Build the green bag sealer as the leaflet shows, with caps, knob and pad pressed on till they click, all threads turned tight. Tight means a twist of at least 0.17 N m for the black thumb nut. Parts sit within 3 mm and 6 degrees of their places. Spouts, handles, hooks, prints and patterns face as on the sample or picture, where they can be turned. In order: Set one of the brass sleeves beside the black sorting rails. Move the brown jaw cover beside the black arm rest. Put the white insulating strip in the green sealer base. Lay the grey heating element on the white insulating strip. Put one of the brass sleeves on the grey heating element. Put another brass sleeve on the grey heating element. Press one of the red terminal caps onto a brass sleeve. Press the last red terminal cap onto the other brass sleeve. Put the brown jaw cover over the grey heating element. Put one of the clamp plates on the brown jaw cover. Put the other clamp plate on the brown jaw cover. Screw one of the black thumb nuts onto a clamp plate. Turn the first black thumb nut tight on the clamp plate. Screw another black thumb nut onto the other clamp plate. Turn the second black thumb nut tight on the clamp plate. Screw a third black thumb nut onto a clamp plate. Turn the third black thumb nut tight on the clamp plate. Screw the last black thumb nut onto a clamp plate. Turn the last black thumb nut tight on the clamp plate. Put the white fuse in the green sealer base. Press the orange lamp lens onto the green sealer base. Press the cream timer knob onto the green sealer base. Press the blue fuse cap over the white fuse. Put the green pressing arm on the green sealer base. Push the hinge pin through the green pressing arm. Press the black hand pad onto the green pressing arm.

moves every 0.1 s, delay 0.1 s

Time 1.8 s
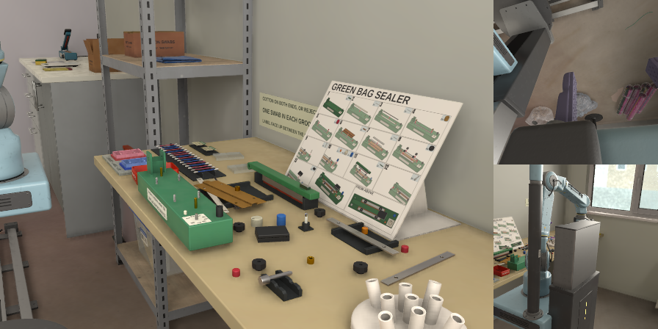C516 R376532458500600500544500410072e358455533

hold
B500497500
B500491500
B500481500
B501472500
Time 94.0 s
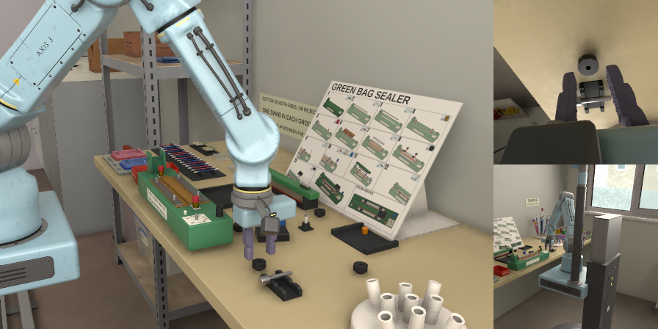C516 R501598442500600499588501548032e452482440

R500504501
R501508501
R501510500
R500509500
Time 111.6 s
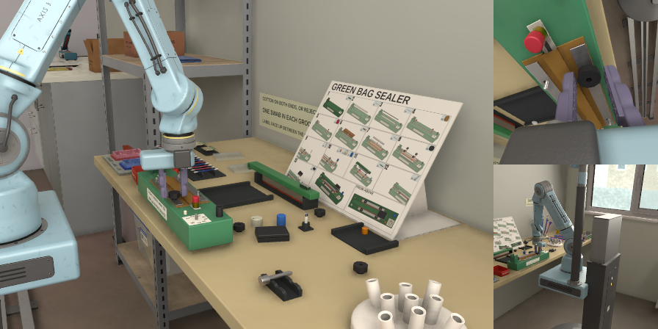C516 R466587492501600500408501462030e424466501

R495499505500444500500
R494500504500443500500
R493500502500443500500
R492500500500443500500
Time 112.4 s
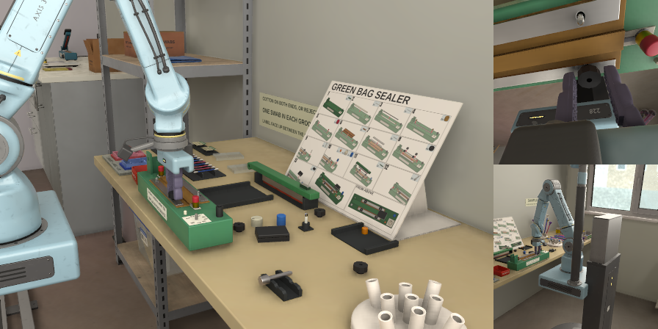C516 R461587494500600500555500416030e427462485

R497500494500443500500
R498500493500443500500
R499500493500443500500
R501500493500444500500
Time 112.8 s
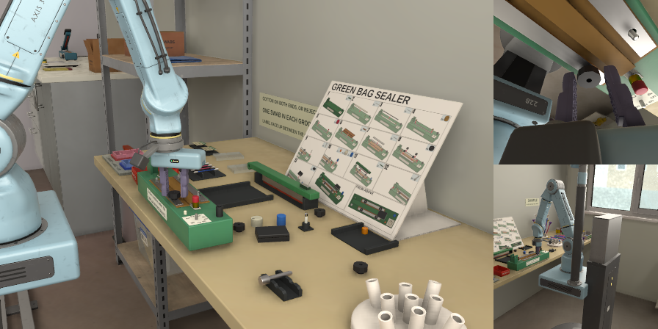C516 R459587491500600500599500490030e428462477

R502500493500442500500
R503500494500442500500
R505500495500443500500
R506500496500446500500
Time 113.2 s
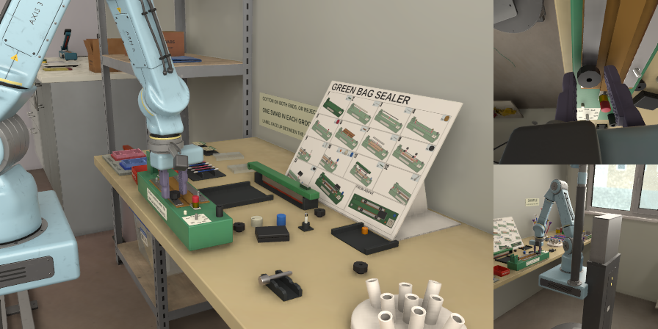C516 R460587488500600499572500570030e431462469

R505500499500459500500
R504500502501474500470
R502501501500488501500
R501500501500497500500
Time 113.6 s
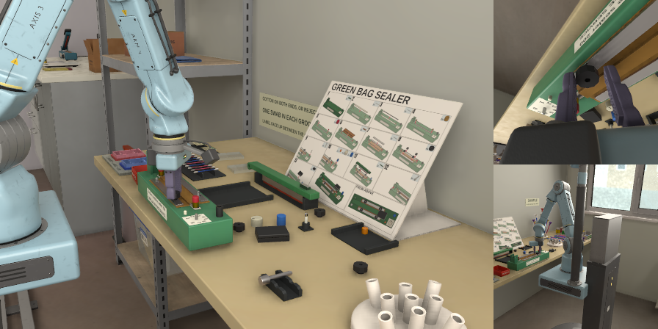C516 R462587488500600499516501599027e433464462

hold
hold
hold
R500501500500504500500
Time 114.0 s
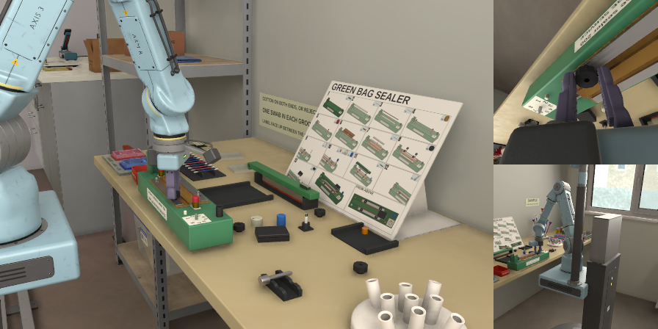C516 R462587488500600499513501599023e434464462

R498501501500524500500
R496501502500547500500
R496501504500557500500
R497501504500558500500
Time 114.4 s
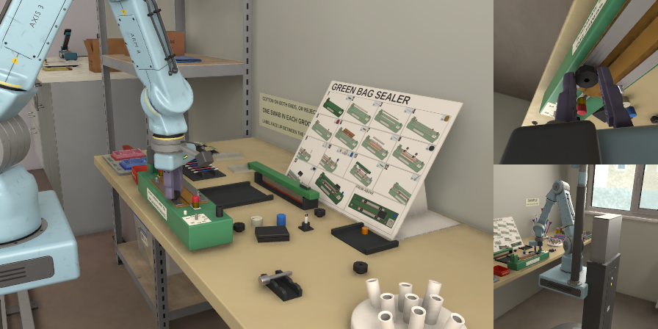C516 R461587488500600499548501588023e432463465

R498501505500558500500
R498501505500558500500e493498523
R500501506500559500500e493499523
R501501506500558500500e495500520
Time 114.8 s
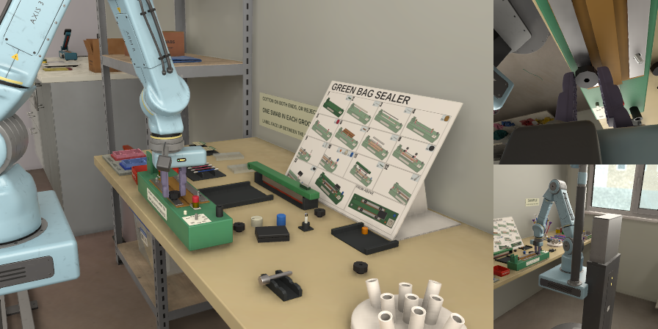C516 R460587490500600500595500531023e429462474

R502501505500558500500e496501519
R503501505500558500500e497501518
R504501504500557500500
R504501503500558500500
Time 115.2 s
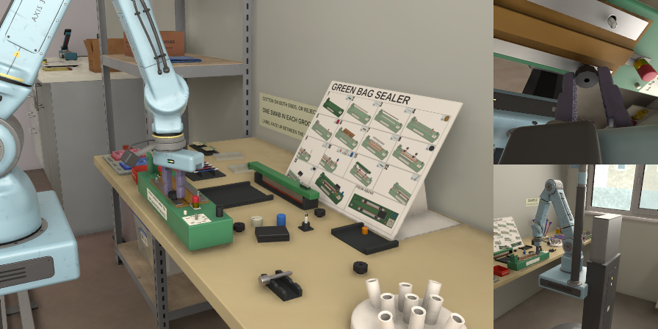C516 R460587493500600500577500436023e427462482

R505501502500558500500
R505501501500558500500
R505501500500558500500
R505501499500557501500
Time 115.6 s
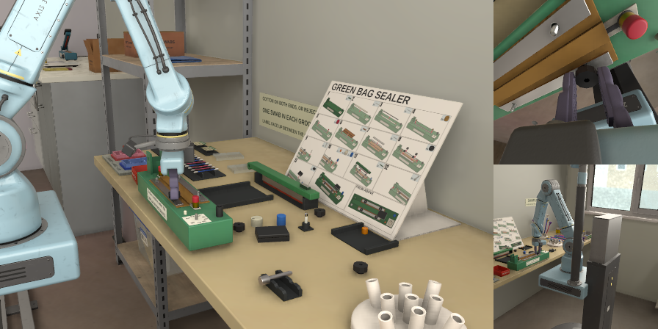C516 R463587494501600500499500400023e426463490

R504501498500557501500
R503501497500557500500
R502501496500557500500
R502501496500558500500
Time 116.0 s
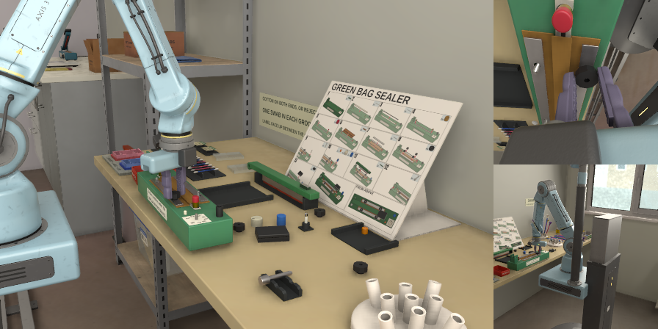C516 R465587492501600500423501437023e424465498

R500501495500558500500
R499501495500558500500
R498501496500558500500
R497501496500558500500
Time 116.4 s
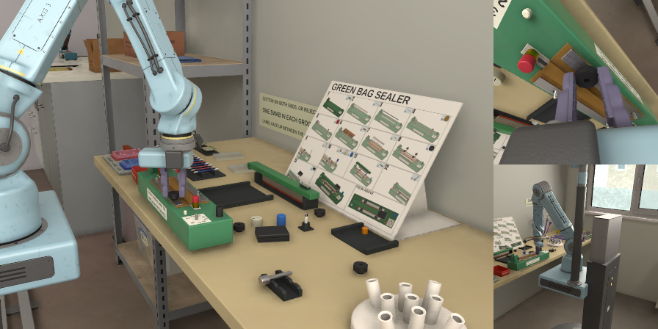C516 R465587490501600500402501520023e423468507

R496501497500558500500
R496501498500557500500
R495501499500558500500
R495501500500558500500
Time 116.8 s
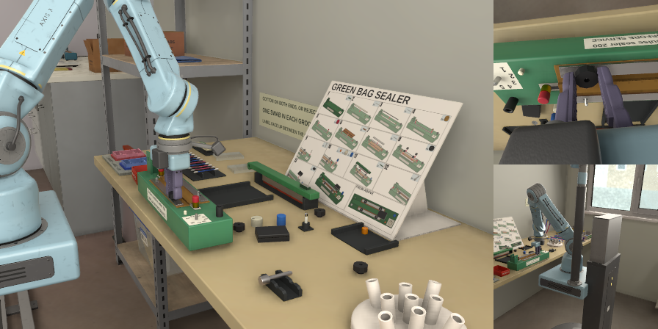C516 R464587488500600499453501588023e420473518

R495501501500558500500
R495501502500554500500
R497501502500534500500
hold
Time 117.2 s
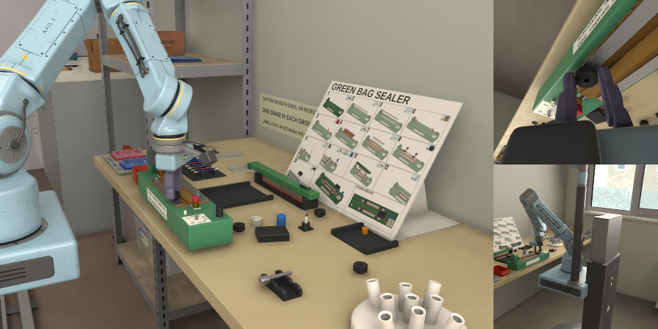C516 R461587488500600500536500593023e417482531

hold
hold
R501501500500500500510
R501501500500500500506
